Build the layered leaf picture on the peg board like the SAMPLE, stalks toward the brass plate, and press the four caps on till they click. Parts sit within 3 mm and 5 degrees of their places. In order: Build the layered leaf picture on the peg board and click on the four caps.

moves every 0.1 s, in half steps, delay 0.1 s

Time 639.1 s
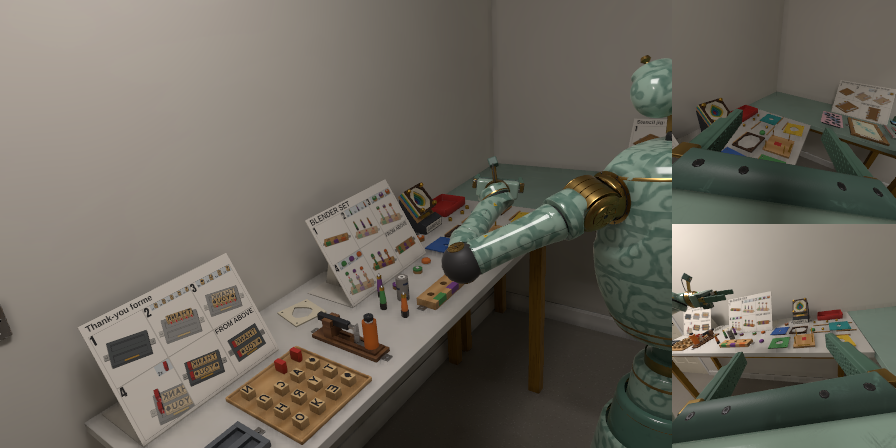C522 R719656644409507540540498592110e773696564 L608639634530507595595511470110e556647520

hold
R501494499e518486496 L501492499e497482500
R501478499e546460490 L500478497e493450498
R501462499e558436489 L500460497e493428496
R503450497e558426492 L500450497e494424497
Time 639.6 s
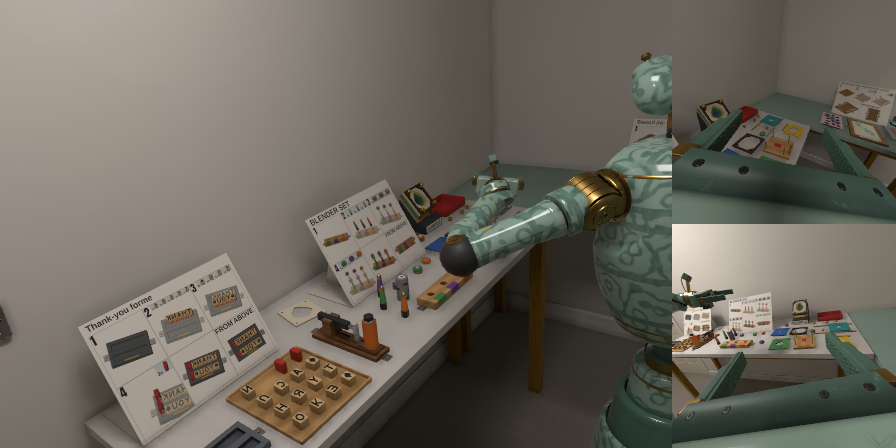C522 R719653644408507540540498592110e778692563 L608636634529507595595511470110e555642520

R501448499e554426496 L500450497e497430500
R500454500e545430498 L499454501e499438499
R499464501e536434494 L499464501e500448500
R500480500e530448491 L499482501e501462499
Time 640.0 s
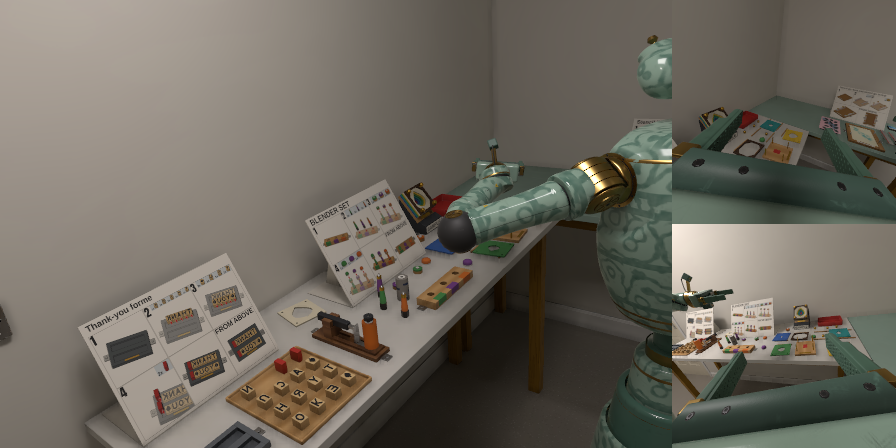C522 R719643643408507540540498592110e790677562 L608625634530507595595511470110e554627520

Re519472493
R500500500
hold
R500498500
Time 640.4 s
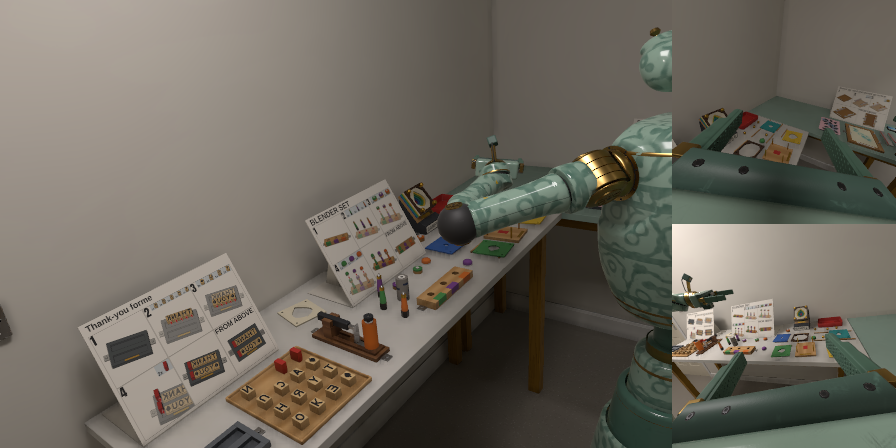C522 R719642644408507540540498592110e794669561 L608624634530507595595511470110e554622519

hold
B501500502
B503501509
B506503518
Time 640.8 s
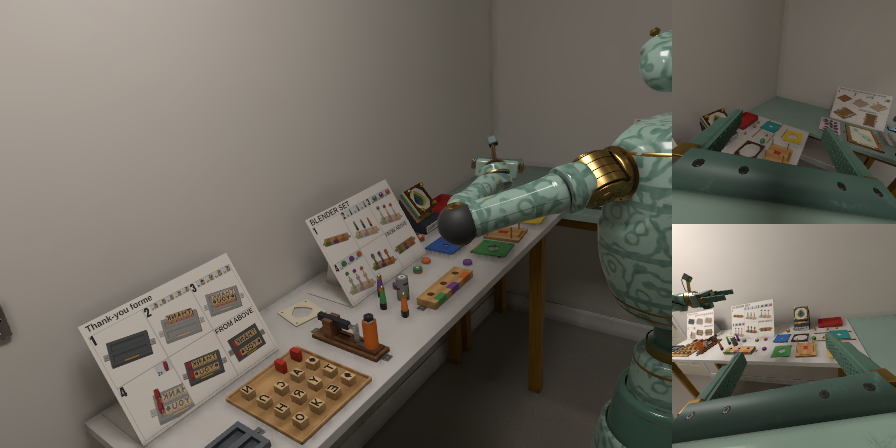C522 R719641644408506539539498592110e793670561 L608624634529507595595511470110e554622519

B509505527
B512506536
B514508544
B517509552
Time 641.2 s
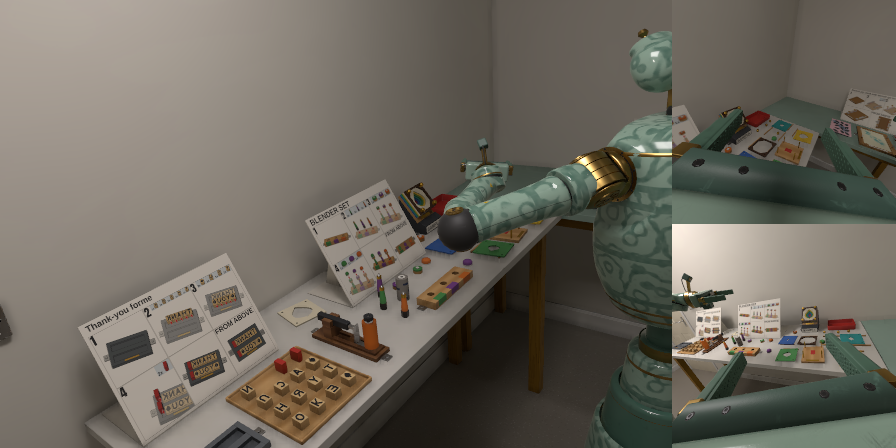C522 R706641649405506531531498595110e788670572 L596624629521507598597511479110e553622512

B519510559
B521511565
B523513570
B524514575
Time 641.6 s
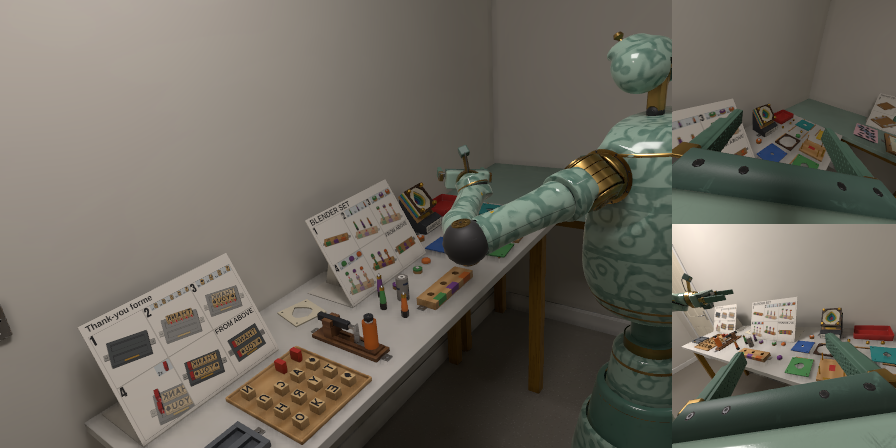C522 R678641656401506513513498599110e774670594 L574624617503507600599511497110e553622494

B525514579
B526515582
B527515583
B527515583
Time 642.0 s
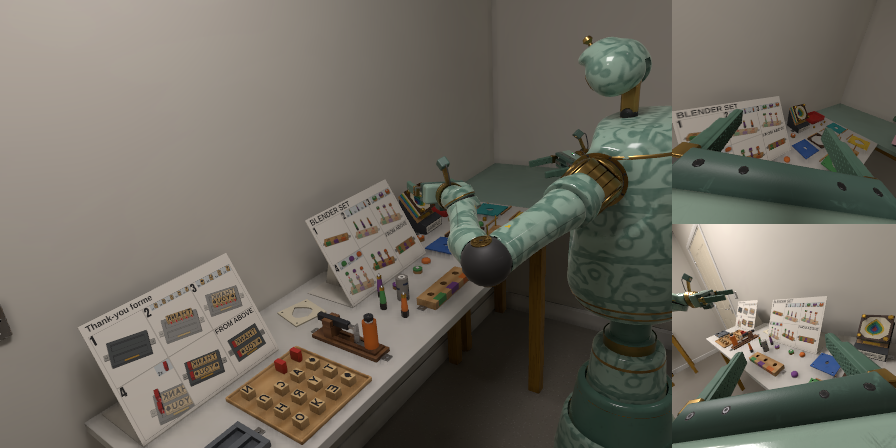C522 R641642657401506489489498599110e749670619 L548624594479507598597511520110e557622471

B527515583
B526515581
B525514578
B524514575
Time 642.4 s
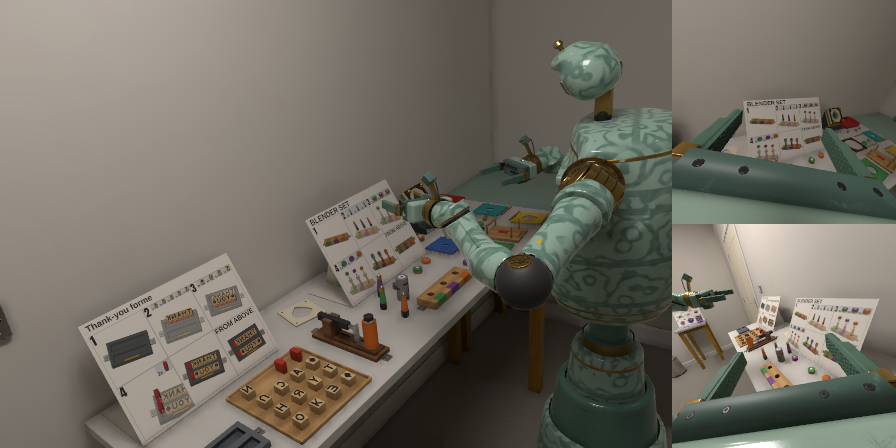C522 R603642649406506466466498594110e717670639 L528624566456507590590511543110e567622448

B523513571
B521511565
B519510558
B517509551
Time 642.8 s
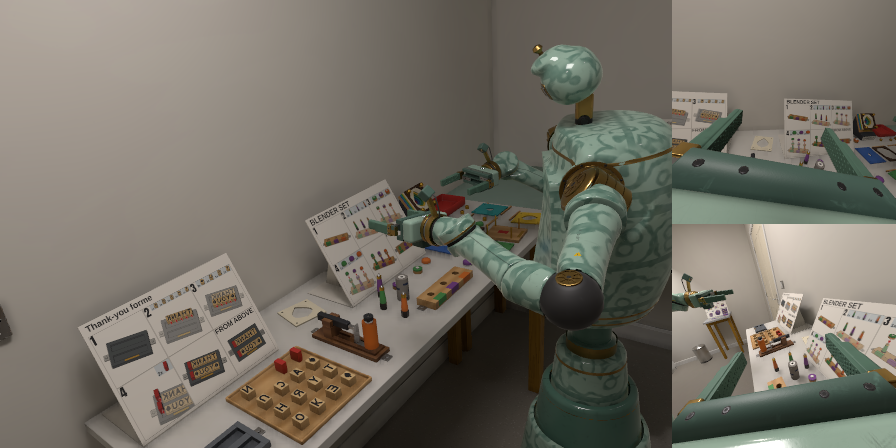C522 R573642636415507447447498585110e687670649 L517624539439507579579511560110e580622431

B514507543
B511506535
B509505526
B506503517
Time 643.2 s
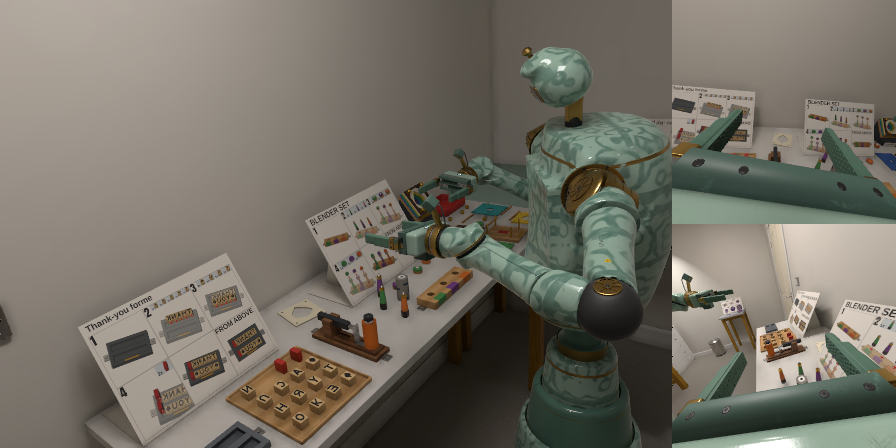C522 R558641625422506438437498578110e667670652 L514624522430507571571511569110e589622421

B503501508
hold
hold
hold
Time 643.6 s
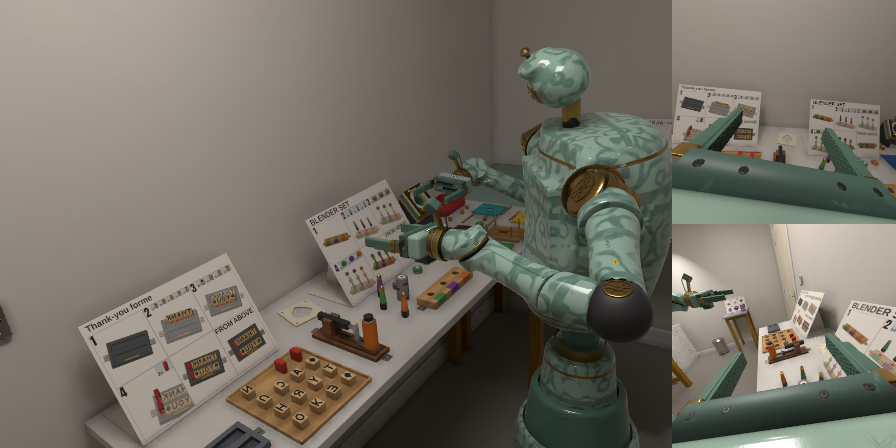C522 R555641623424506436436498577110e662670652 L513624519428507569570511571110e592622419

hold
hold
hold
hold
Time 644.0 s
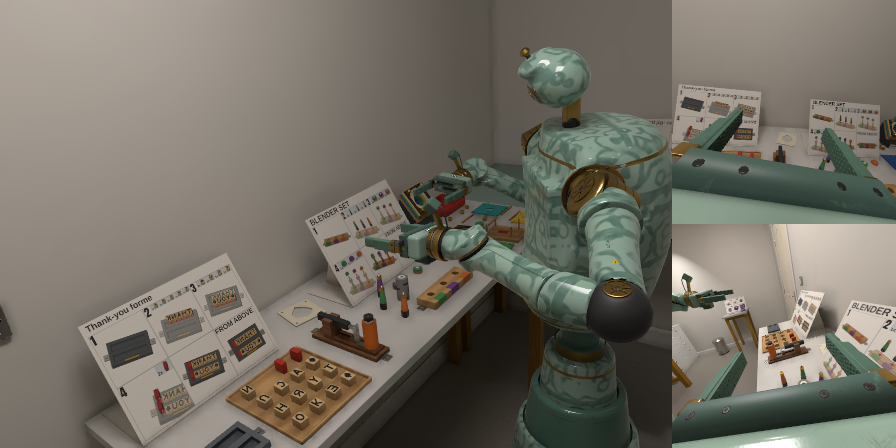C522 R555641623423506436436498577110e662670652 L513624519428507569570511571110e592622419

R497494494499498501500
R493484484494496506500e490496512
R491472473490492507500e485490525
R488460464486488508500e479486533
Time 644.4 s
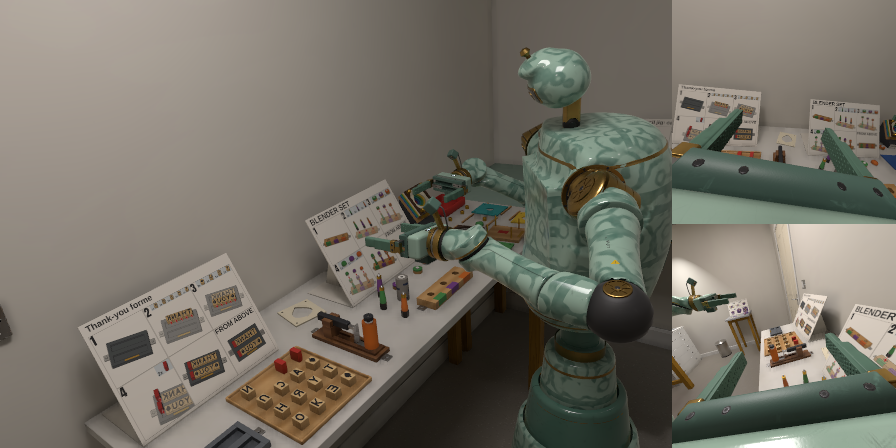C522 R554639621425503434434499575110e661669653 L513624519428507569570511571110e592622419

R486452456480486511500e469480540
R483450450476486509500e465474547
R483450450472488505500e460466551
R480458453469490496500e459458556
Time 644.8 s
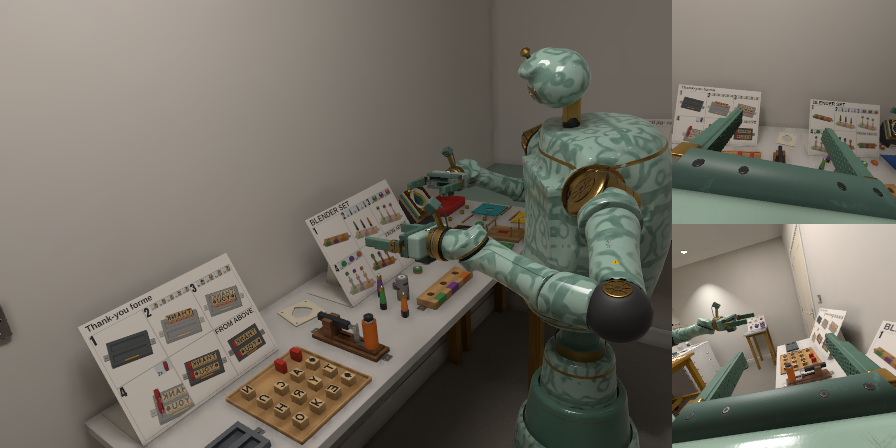C522 R551629611432488428427506568110e654665662 L513624519428507569570511571110e592622419

R476472460468494486500e456448558
R468492472468500478500e456440558
R461516488471508467500e458430557
R455548505478518457500
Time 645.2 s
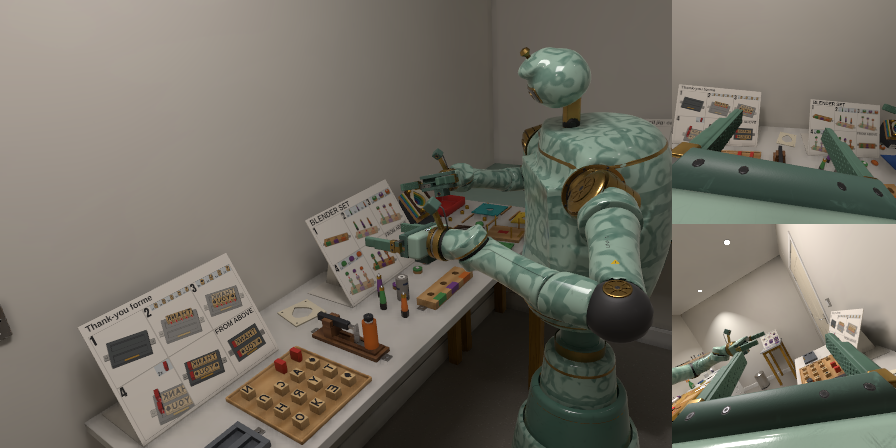C522 R545625603432479430427530562110e645654674 L513624519428507569570511571110e592622419

R455578529490530449500e469410549
R462604556499540443500e475400546
R475628584509548439500
R496636614520554440500
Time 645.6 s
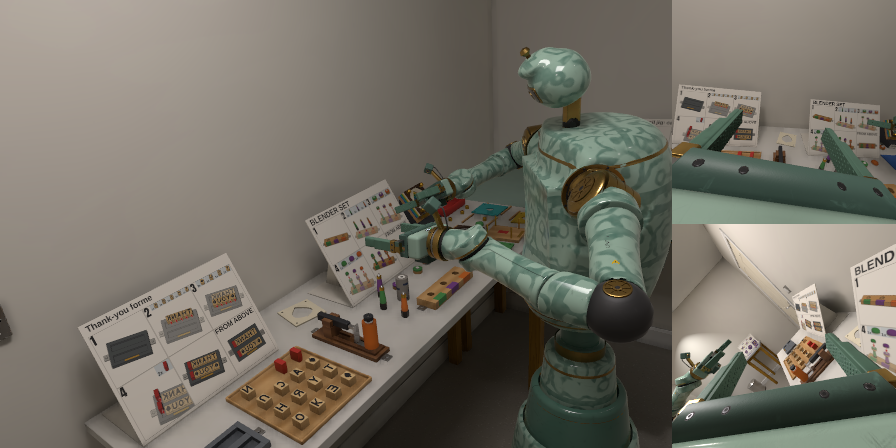C522 R536643611414504448460557572110e638637685 L513624519428507569570511571110e592622419

R520634643528558440500e497394523
R547622662534560443500e501398516
R569602672540560449500e507410507 Le499500501
R588580665539556451500e511422500 Le499500501
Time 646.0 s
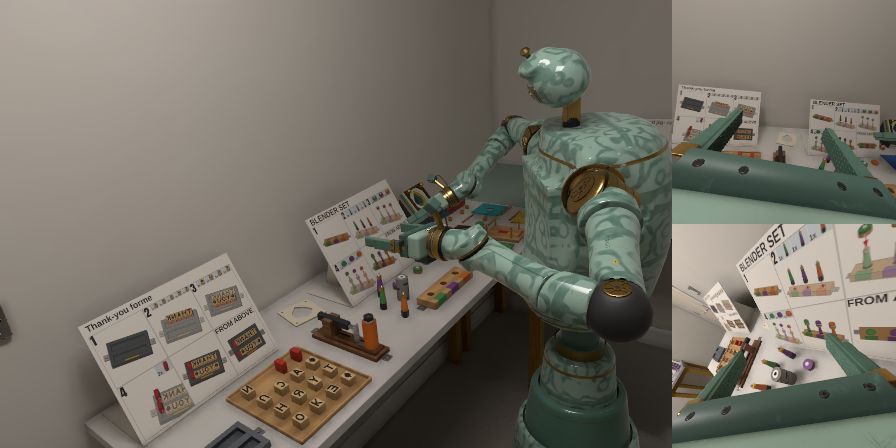C522 R541670641413548491516546587110e637616690 L513624519428507569570511571110e592622419

R595552655538550459500e520434498
R594534634533544463500
R585518610529536470500
R569508581522526477500
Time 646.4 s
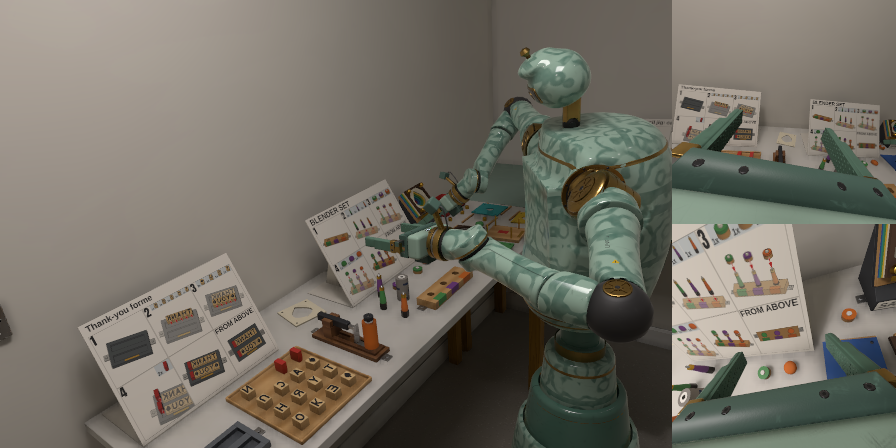C522 R560681671434567533555513583110e641601689 L514624519428507569570511571110e592622419

R548502551516518485500e507486496
R523500525
R507500507503504497500
hold
